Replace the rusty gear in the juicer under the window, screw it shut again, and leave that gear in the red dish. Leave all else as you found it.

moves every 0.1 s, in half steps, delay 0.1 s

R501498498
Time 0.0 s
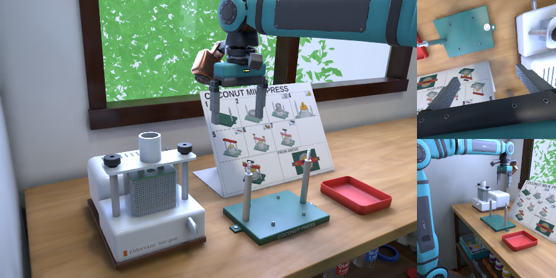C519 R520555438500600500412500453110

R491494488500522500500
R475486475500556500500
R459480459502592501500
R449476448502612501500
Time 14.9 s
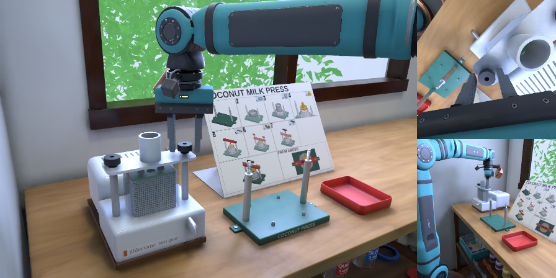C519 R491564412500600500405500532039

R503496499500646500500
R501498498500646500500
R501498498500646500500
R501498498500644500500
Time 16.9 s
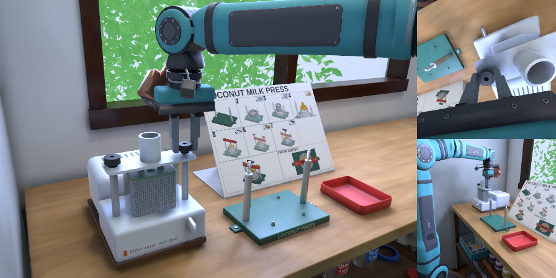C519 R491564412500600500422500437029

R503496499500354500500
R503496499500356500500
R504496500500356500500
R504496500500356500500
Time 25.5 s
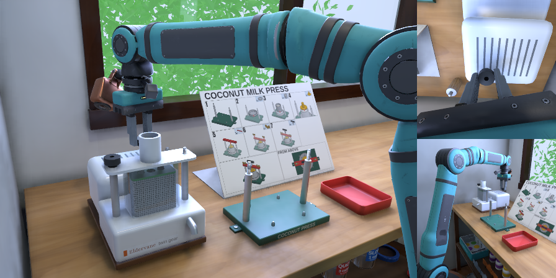C519 R461576446500600500426500433029

R503520499
hold
hold
hold
R503500499500500500513
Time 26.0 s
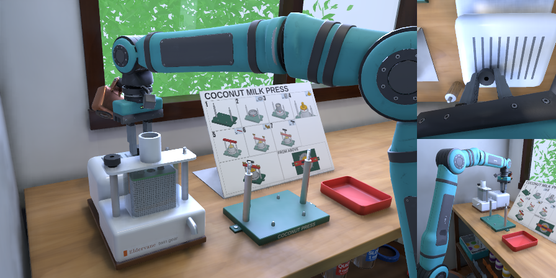C519 R461578446500600500425500434029

hold
hold
R503496499
R503474499
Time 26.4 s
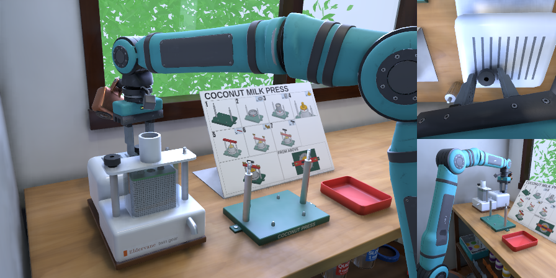C519 R461579446500600500425500434042

R503436499
R503412483502518501500
R499414456502552501500
R497436427500586500500
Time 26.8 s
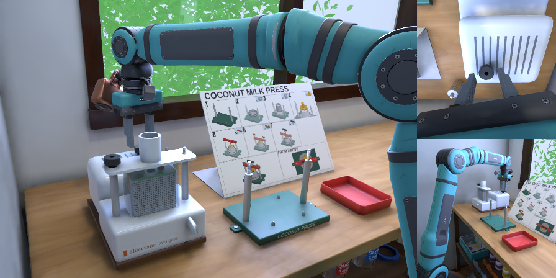C519 R461570445500600500422500437042

R496456408500610500500
R496466401500620500500
R498470398500626500500
R497470395500628500500
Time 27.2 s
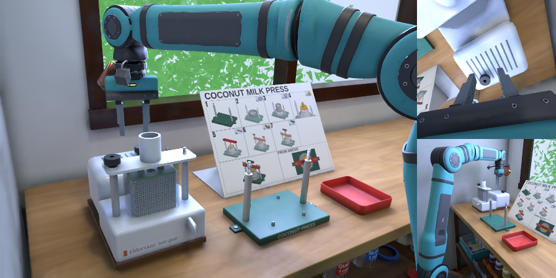C519 R460562430500600500400500493042

R497470395500628500500
R497470395500628500503
R497470395499626502500
R497470395499626502500
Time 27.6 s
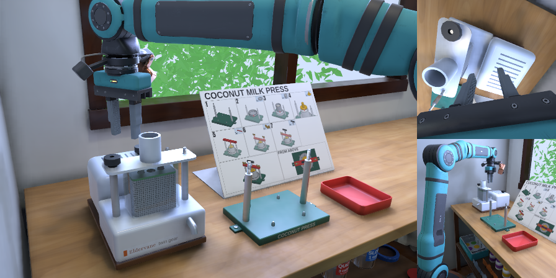C519 R459558413500600500422500562045

R497476400499620502500
R496488408500612500500
R499518433498584499500
R501550462498550499500
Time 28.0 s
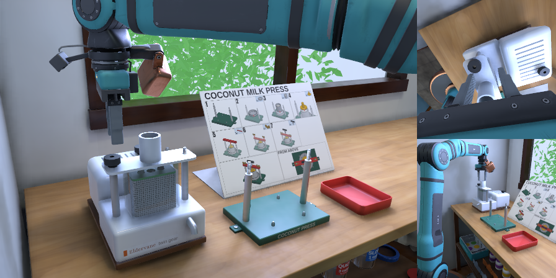C519 R459554397500600501478499598045

R502562485
R502554497
R504530497
hold
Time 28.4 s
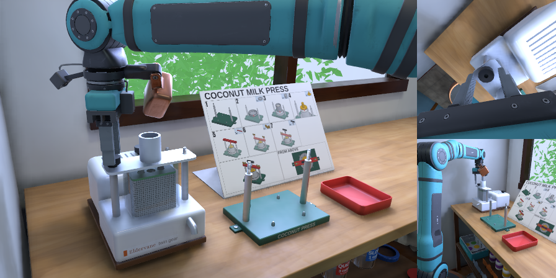C519 R458564394500600500493500600045

hold
hold
R503496499500454500460
R500496500500406500460
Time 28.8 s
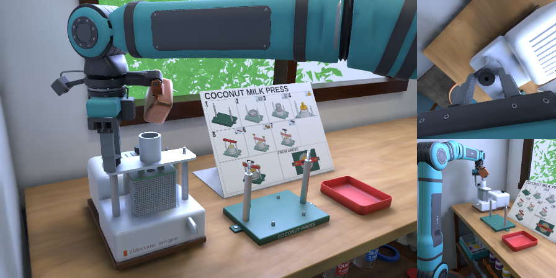C519 R459565394500600500492500600044

R502496501500368500465
R501496498500356500500
R501496498500354500500
R501496498500354500500
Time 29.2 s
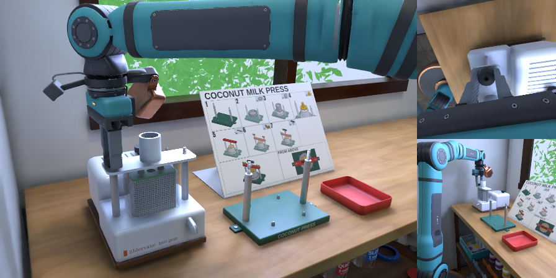C519 R459565394501600500429500571029

R501496498500356500500
R503496499500356500500
R503496499500356500500
R504496497498354499500
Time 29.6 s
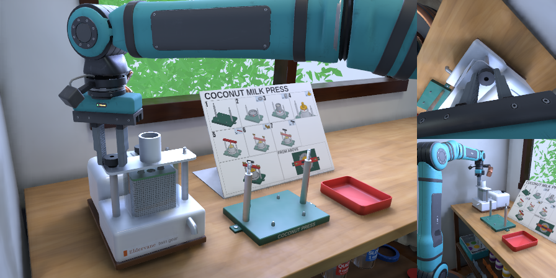C519 R458565394500600500400500495029

R504496497498354499500
R504496497498354499500
R504496497500356500500
R504496497501356498500
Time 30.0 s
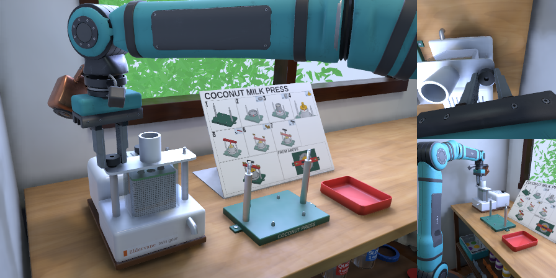C519 R458565394499600500437500423029

R504496497501356498500
R505496498501354498500
R504496500501354498500
R504496500501354498500
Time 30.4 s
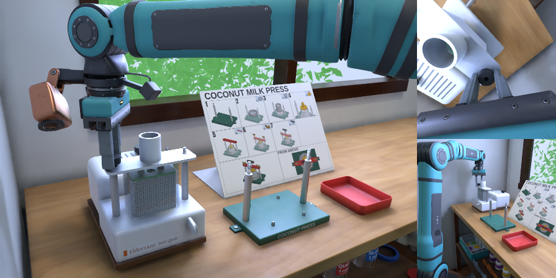C519 R458565394499600500514500401029

R504496500501356498500
R504496500503356499500
R504496500503356499500
R504496500502354501500
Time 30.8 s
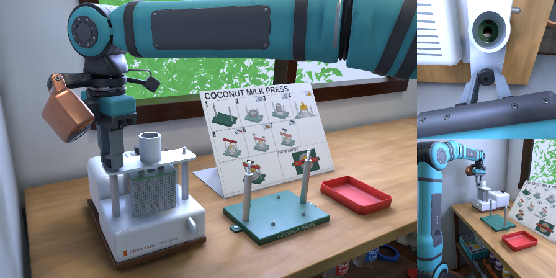C519 R458565394500600499583500444029

R504496500502354501500
R503496502502354501500
R502496501502356501500
R502496501502362501500
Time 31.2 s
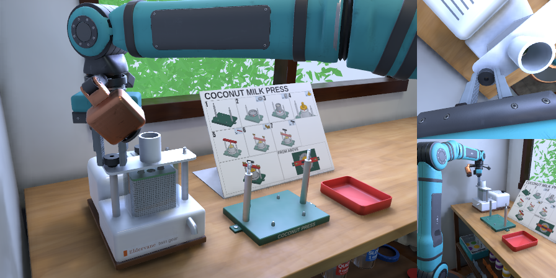C519 R458565394500600499597500524029

R502496501502402501500
R502496501502446501500
hold
hold
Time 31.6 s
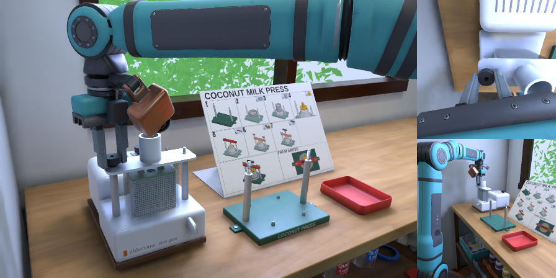C519 R459565394500600500571500570029

hold
R502496501501546503510
R502496501501594503500
R502496501501632503500
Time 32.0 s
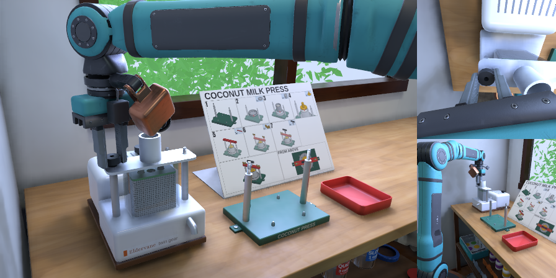C519 R458564394500600500583500556039

R503498499500644500500
R503498499500646500500
R503498499499646502500
R503496499499644502500
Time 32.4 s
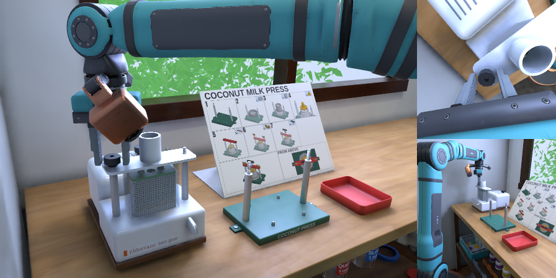C519 R458565394501600500597500476039

R504496497499644502500
R503496499500644500500
R503498499500646500500
R503498499502646501500
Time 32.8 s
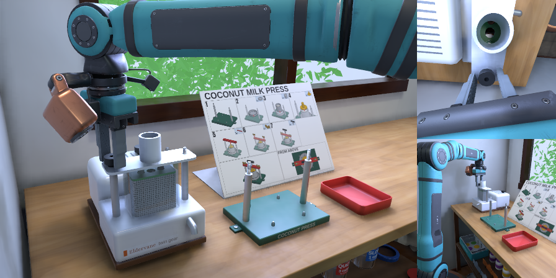C519 R458564394500600500557499418039

R503498499502646501500
R504496497502644501500
R503496499500644500500
R503498499499644502500
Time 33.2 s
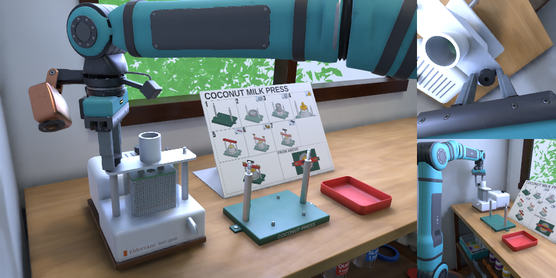C519 R458565394500600500477500403039

R503498499502644501500
R503498499502646501500
R503496499502646501500
R503496499500646500500
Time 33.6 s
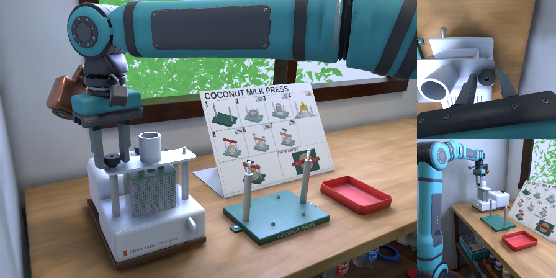C519 R458565394500600500408500461039

R503496499500644500500
R503498499500644500500
R503498499500644500500
R503498499500644500500
